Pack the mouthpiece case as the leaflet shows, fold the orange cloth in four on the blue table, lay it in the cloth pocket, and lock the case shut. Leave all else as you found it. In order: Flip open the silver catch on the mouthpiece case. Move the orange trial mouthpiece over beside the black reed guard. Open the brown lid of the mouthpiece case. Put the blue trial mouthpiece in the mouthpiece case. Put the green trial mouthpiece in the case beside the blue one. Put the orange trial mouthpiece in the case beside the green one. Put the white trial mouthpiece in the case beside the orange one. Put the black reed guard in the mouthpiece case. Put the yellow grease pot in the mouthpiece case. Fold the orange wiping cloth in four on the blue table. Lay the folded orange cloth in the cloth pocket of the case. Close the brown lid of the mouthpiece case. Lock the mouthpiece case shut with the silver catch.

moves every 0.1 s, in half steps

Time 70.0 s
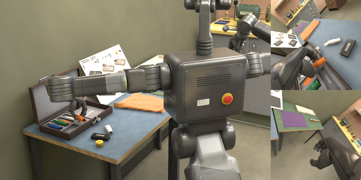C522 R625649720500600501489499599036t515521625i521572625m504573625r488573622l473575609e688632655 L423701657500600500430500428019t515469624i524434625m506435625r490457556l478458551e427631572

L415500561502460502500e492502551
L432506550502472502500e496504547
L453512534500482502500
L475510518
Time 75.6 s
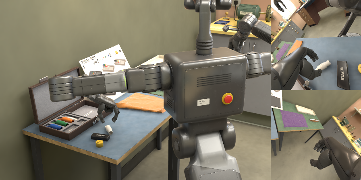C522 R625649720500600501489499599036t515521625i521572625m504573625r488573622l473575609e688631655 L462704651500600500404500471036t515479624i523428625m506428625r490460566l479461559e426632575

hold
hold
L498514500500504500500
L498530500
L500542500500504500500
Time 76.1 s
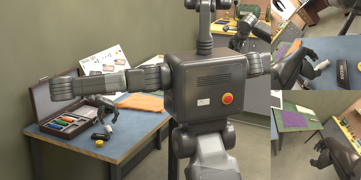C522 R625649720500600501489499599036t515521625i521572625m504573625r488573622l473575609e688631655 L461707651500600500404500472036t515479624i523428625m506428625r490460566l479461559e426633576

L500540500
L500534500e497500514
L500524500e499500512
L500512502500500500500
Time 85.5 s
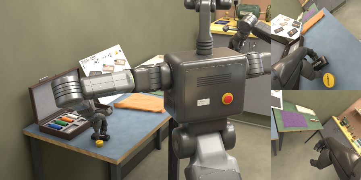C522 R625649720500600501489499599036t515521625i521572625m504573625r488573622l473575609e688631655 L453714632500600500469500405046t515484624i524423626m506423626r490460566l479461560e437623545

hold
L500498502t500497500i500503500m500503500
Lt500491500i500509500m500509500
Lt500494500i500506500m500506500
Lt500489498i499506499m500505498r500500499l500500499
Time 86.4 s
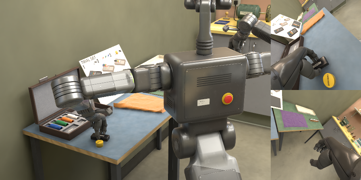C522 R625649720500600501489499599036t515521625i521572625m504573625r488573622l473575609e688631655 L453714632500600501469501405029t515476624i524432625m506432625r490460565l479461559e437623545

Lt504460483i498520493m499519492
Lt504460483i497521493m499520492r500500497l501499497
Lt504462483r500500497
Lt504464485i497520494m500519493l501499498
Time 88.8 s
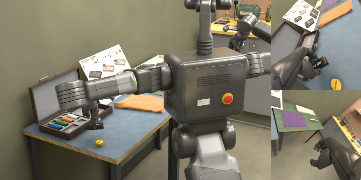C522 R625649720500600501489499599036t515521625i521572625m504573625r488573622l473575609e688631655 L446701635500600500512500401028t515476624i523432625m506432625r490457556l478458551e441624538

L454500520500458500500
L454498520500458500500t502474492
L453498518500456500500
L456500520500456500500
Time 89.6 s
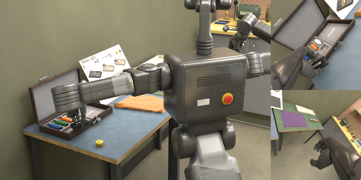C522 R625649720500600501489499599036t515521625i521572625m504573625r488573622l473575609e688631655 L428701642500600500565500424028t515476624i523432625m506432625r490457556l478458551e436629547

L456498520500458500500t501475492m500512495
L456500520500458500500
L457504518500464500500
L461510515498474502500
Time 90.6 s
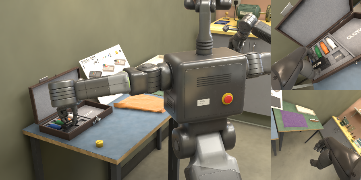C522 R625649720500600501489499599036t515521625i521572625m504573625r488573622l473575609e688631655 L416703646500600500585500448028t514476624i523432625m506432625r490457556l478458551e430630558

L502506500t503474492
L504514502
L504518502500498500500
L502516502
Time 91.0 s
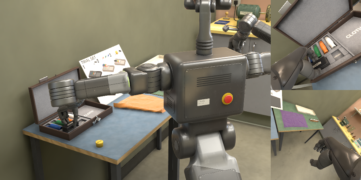C522 R625649720500600501489499599036t515521625i521572625m504573625r488573622l473575609e688631655 L417705646500600500585500448028t515476624i523432625m506432625r490457556l478458551e430630559

L500514500
L500512502
L500510500
hold
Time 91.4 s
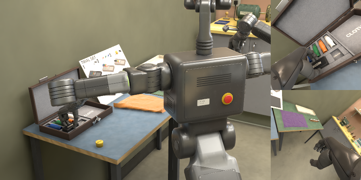C522 R625649720500600501489499599036t515521625i521572625m504573625r488573622l473575609e688631655 L417708647500600500586500448028t515476624i523432625m506432625r490457556l478458551e430630560

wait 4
L502498500
hold
hold
Lt501487497i500507499m500507498
Lt501500500i500501500m500501500
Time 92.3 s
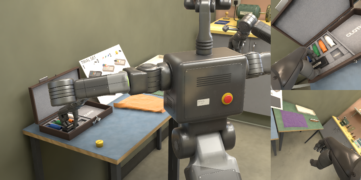C522 R625649720500600501489499599036t515521625i521572625m504573625r488573622l473575609e688631655 L417708646500600500586500448029t515476624i523432625m506432625r490457556l478458551e430630560

Lt500501500i500499500m500499500
Lt500502500i499499500m500499500
Lt500502500i500498500m500498500
Lt500503500i500498500m500498500
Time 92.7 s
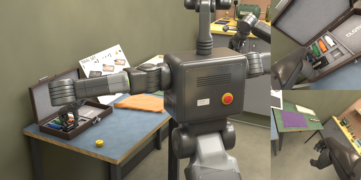C522 R625649720500600501489499599036t515521625i521572625m504573625r488573622l473575609e688631655 L417708646500600500586500448034t515478624i523429626m506429626r490457556l478458551e430630560

Li500498500
hold
L500488500500504500500t500506500i500495500m500495500r500501502l500501501
L502468500500508500500t500507500r500503503l500500503
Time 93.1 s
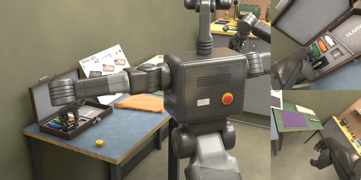C522 R625649720500600501489499599036t515521625i521572625m504573625r488573622l473575609e688631655 L417707646500600500585500448038t515480624i523427626m506427626r490457556l478458551e430630560

L506458498500516500500t500505500r500501505l500501504
L511464491500526500500t500501500r500501504l501503504e515502459
L517480487500536500500l501502505e518506452
L521492484500542500500r500499504
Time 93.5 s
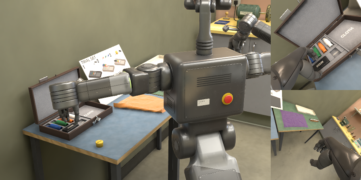C522 R625649720500600501489499599036t515521625i521572625m504573625r488573622l473575609e688632655 L419701645500600500576500435046t515484624i524423626m506423626r490459561l479461556e433630552

L523496484500542500500t500499500r500499503
L523500482500542500500r500500502l500500502
L521500482500542500500r500501502
L521498484500542500500
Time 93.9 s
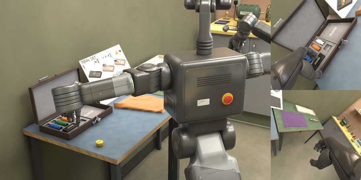C522 R625649720500600501489499599036t515521625i521572625m504573625r488573622l473575609e688632655 L423701641499600500554500416046t515484624i524423626m506423626r490459564l478461559e437629545

L521498484500542498500
L523500484500542498500
L521500482500540500500e514490479
L521500484500542500500e511492485
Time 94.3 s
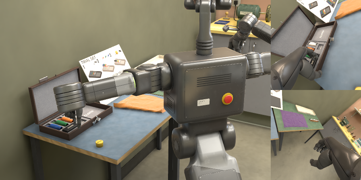C522 R625649720500600501489499599036t515521625i521572625m504573625r488573622l473575609e688632655 L428701637500600500528500404045t515484624i524423626m506423626r490459565l478461560e439626540

L521500484500542500500e509490487
L521500484500542500500e507488489
L523500482500542500500e507494491
L523498484500542500500e507506491
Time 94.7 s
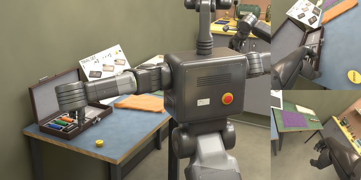C522 R625649720500600501489499599036t515521625i521572625m504573625r488573622l473575609e688631655 L432701634500600500501500400045t515484624i524423626m506423626r490459565l478461560e441625538

L523498484500542500500
L521500484500542500500
L521500484498542500500
L521500484498542500500
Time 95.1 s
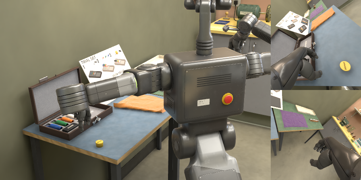C522 R625649720500600501489499599036t515521625i521572625m504573625r488573622l473575609e688632655 L436701630500600500473500404045t515484624i524423626m506423626r490459565l478461560e442627537

L523500484500542500500
L523500484500542500500
L521500482500542500500
L521498484498542500500
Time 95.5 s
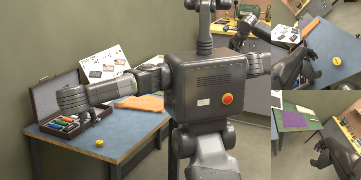C522 R625649720500600501489499599036t515521625i521572625m504573625r488573622l473575609e688632655 L440701627500600501447500415045t515484624i524423626m506423626r490459565l478461560e442628537

L521500484498542500500
L521500484500542500500
L521500484500542498500
L523498484500542498500
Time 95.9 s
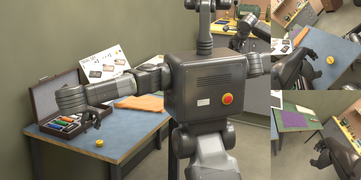C522 R625649720500600501489499599036t515521625i521572625m504573625r488573622l473575609e688632655 L445701623500600501425500434045t515484624i524423626m506423626r490459565l478461560e441628539

L523498484498542500500e491508513
L521500484498540500500
L521500484500540500500
L521500484500542500500
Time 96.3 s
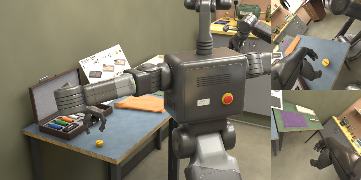C522 R625649720500600501489499599036t515521625i521572625m504573625r488573622l473575609e688631655 L449701619500600500409500458045t515484624i524423626m506423626r490459565l478461560e439629541

L523504484500536500500
L523510484498526500500
L517512487498516500500
hold
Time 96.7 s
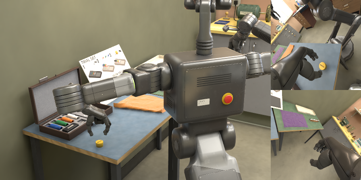C522 R625649720500600501489499599036t515521625i521572625m504573625r488573622l473575609e688631655 L453702616500600500403500476045t515484624i524423626m506423626r490459565l478461560e438629543

L502502500
hold
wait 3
L498500504
hold
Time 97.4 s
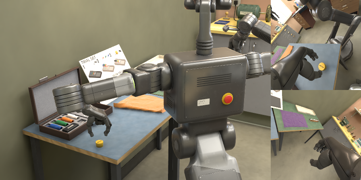C522 R625649720500600501489499599036t515521625i521572625m504573625r488573622l473575609e688631655 L453703616500600500403500477045t515484624i524423626m506423626r490459565l478461560e438629543

hold
hold
L500514504
L498530504
L498540504
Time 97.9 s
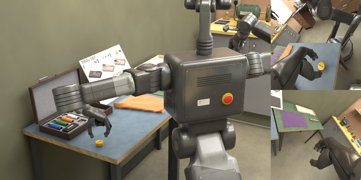C522 R625649720500600501489499599036t515521625i521572625m504573625r488573622l473575609e688631655 L453705616500600500403500477045t515484624i524423626m506423626r490459565l478461560e437629544

L498540502
L500534502
L500526502
L500514502
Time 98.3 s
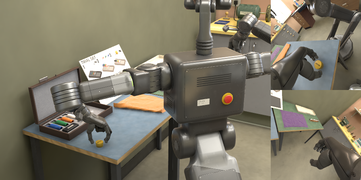C522 R625649720500600501489499599036t515521625i521572625m504573625r488573622l473575609e688631655 L453712616500600500403500477045t515484624i524423626m506423626r490459565l478461560e435629547

hold
hold
Lt500497500i500504499m500504499
Lt500492500i500510499m500509499
Lt500488500i500513500m500512500
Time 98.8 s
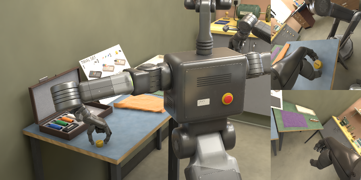C522 R625649720500600501489499599036t515521625i521572625m504573625r488573622l473575609e688631655 L453713616500600500403500477039t515481624i524427625m506427625r490459565l478461560e435629548

Lt500489500m500510500
Lt500497500i500501500m500501500
Lt502482494i499506497m499506496r500500498l501500498
Lt504467487i498514494m499513493r500500497
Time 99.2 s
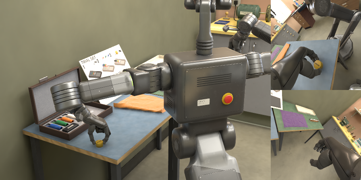C522 R625649720500600501489499599036t515521625i521572625m504573625r488573622l473575609e688631655 L453713616500600500403500477028t515475624i524432625m506432625r490459565l479461559e435629548

Lt504463484i497518493m499516492l501500497
Lt503470489i498518495m500516494r500500497l501500497
Lt502475491i498516495m500514495r500500497
Ll500500498
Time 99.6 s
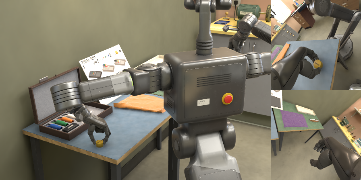C522 R625649720500600501489499599036t515521625i521572625m504573625r488573622l473575609e688631655 L453713616500600500403500477025t515473624i524433625m506433624r490460561l479461556e435629548

Li497515496r500500497l500500498
Lm500512496l500500498
Lt502475492i498514496r500499497l500499498
L500492500
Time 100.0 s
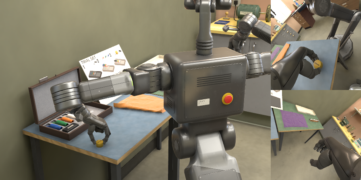C522 R625649720500600501489499599036t515521625i521572625m504573625r488573622l473575609e688631655 L453713616500600500403500477026t515473624i523432625m506433625r491460558l479461553e435629548

L500480502t501477493l500499498
L500460502500496500500i498513496m500511496r499499499
L498438504500486500500t501477493r499499499l500499499e521502464
L490436521500476500500t502477493e516508475
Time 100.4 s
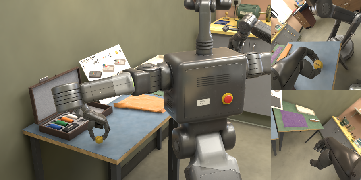C522 R625649720500600501489499599036t515521625i521572625m504573625r488573622l473575609e688631655 L453706616500600500404500473026t515474624i524433625m506433625r490458557l478459551e437629544

L474456550500468500500
L460482578500464498500t502476492r500499499l500499499
L451496590500460498500
L450500595500460500500t502475492i498513496
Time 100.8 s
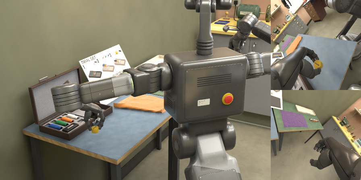C522 R625649720500600501489499599036t515521625i521572625m504573625r488573622l473575609e688632655 L447701629501600500412501452026t515474624i524433625m506433625r490457556l478458551e435630549

L450500593500460502500t503471490i498515496m499513495
L451498590500460502500t504468487i497517494m499515493
L453498590500460500500t504464485i497519494m499517493
L453500590500462500500t504465485
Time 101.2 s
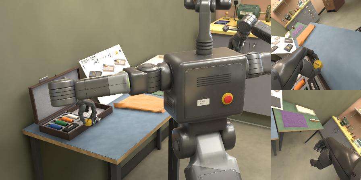C522 R625649720500600501489499599036t515521625i521572625m504573625r488573622l473575609e688631655 L437700647500600500429500430025t515473624i523433625m505434625r490457556l478458550e430630561

L453500590502462502500i498519493
L458502578502468502500t503467486m500516493
L469510559500478502500t503469488i498518494m500515494
L481512536500488502500t503471489i497517494
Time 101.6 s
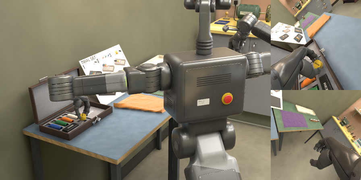C522 R625649720500600501489499599036t515521625i521572625m504573625r488573622l473575609e688631655 L429701662500600500446500416025t515473624i524433625m505433625r490457556l478458550e427630572

Lt502477493i498513496m501511496
L498500504t501482495i498511497m501509497
hold
Li498510497m500508497
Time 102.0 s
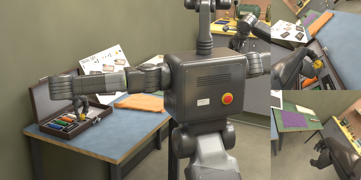C522 R625649720500600501489499599036t515521625i521572625m504573625r488573622l473575609e688631655 L428702664500600500447500415026t515474624i524433625m506433625r490457556l478458550e426630574

hold
Lt502478493i498512496m500510496
Lt503476492i498513496m500511496
L502498498t503474492
Lt503473491i498514496m499512496
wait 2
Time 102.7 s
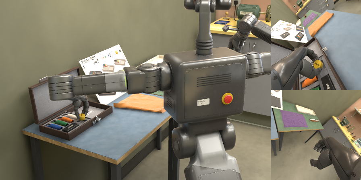C522 R625649720500600501489499599036t515521625i521572625m504573625r488573622l473575609e688631655 L428702664500600500447500415026t515474624i524433625m506434625r490457556l478458550e426630573

L500508502t503475492m500511496
L500516502
L500520502
L500518500
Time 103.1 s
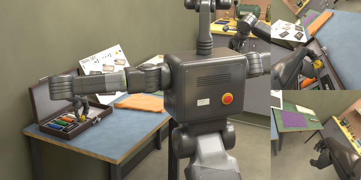C522 R625649720500600501489499599036t515521625i521572625m504573625r488573622l473575609e688631655 L428705664500600500447500415026t515474624i524433625m506434625r490457556l478458550e426631574

L498516500t502476492i498513496m500510496
L500512500
L500506500
hold
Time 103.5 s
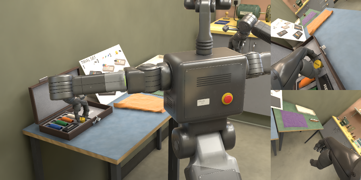C522 R625649720500600501489499599036t515521625i521572625m504573625r488573622l473575609e688631655 L428708664500600500447500415026t515474624i524433625m506434625r490457556l478458550e426631575

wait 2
Lt501488497i499507498m500505498
Lt500499500i500501500m500501500
Lt500501500i500499500m500499500
Lt500501500i500498500m500498500
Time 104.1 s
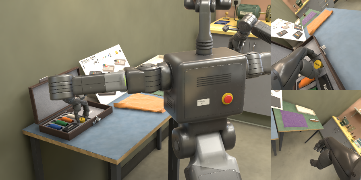C522 R625649720500600501489499599036t515521625i521572625m504573625r488573622l473575609e688631655 L428708664500600500447500415029t515476624i524432625m506432625r490457556l478458550e426631575

Lt500501500i500498500m500498500
Lt500502500i500497500m500497500
Lt500505500i500495500m500495500r500501504l500502503
Li500497500m500496500l500501503
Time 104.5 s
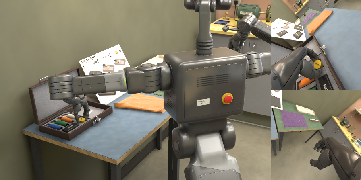C522 R625649720500600501489499599036t515521625i521572625m504573625r488573622l473575609e688631655 L428708664500600500447500415036t515479624i524427625m506428625r490458558l478459552e426631575

Lt500502500r500502507l501502506
Ll501501503
L500492502r500500504
L500478502r500500502l500500502
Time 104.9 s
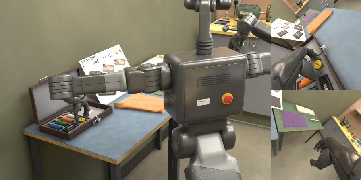C522 R625649720500600501489499599036t515521625i521572625m504573625r488573622l473575609e688631655 L428707664500600500447500415038t515480624i524427625m506426625r490459563l478460556e426631575

L508456495r500500502
L521438486r500500502
L536428479r500500502l500500502
L546430472
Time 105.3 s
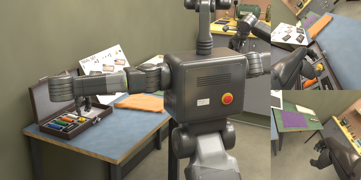C522 R625649720500600501489499599036t515521625i521572625m504573625r488573622l473575609e688631655 L432695661499600500447500415038t515480624i524427625m506426625r490459566l478460558e427630569

L546440474l501500501
L536456479
L523474488
Ll500501501
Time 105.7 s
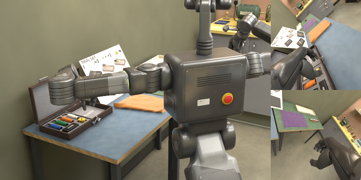C522 R625649720500600501489499599036t515521625i521572625m504573625r488573622l473575609e688631655 L439688657499600500447500415038t515480624i524427625m506426625r490459566l479460559e429629562

hold
hold
hold
L500498500
Le500506498
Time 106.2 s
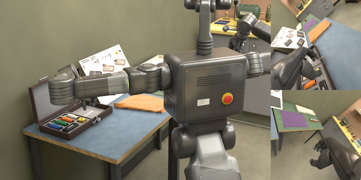C522 R625649720500600501489499599036t515521625i521572625m504573625r488573622l473575609e688631655 L439688657499600500447500415038t515480624i524427625m506426625r490459566l478461560e429629562

R500498502 L500496502e500512498
Le500520498
R500496500e495520512 L500496502e502526498
Re493526515 Le502532496
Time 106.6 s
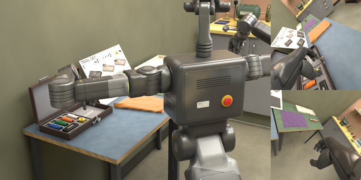C522 R625649720500600501489499599036t515521625i521572625m504573625r488573622l473575609e687635656 L439687657499600500447500415038t515480624i524427625m506426625r490459566l478461560e429632562

Re492532521 Le502536498
Re488540525 Le500540498
Re485544531 Le500546500
Re483546534 L500496502e500548502
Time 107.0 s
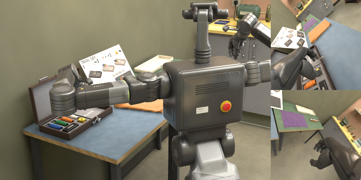C522 R625648720500600501489499599036t515521625i521572625m504573625r488573622l473575609e685642661 L439687657499600500447500415038t515480624i524427625m506426625r490459566l478461560e429640562

R500498502e481546536 Le500548502
Re483538534 Le500542504
Re483536534 Le498540504
Re483536534 Le499542506
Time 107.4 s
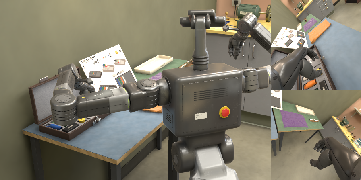C522 R625648720500600501489499599036t515521625i521572625m504573625r488573622l473575609e682650667 L439687657499600500447500415038t515480624i524427625m506426625r490459566l478461560e429649562

Re483534534 Le499542506
R500500502e483530534 Le499540508
Re481530536 L500500500e497544510
R500502500e484524529 L500502500e497544510
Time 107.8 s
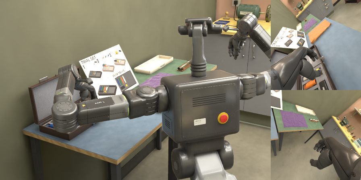C522 R625649720500600501489499599036t515521625i521572625m504573625r488573622l473575609e678656674 L439687657499600500447500415038t515480624i524427625m506426625r490459566l478461560e429657564

R500500500e493512517 Le497532508
hold
hold
hold
